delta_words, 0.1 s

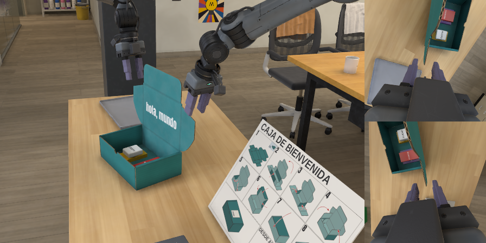R 46 451 1074, -20 95 24, 82 3 57, 36. L -166 452 1376, 15 95 -28, -82 -4 -57, 36. Base. Camera 706, 1 42 91, 100 -2 0

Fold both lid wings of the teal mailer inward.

R left 5 down 27 away 7 L right 4 down 27 near 8 tipaway 0 B500500500
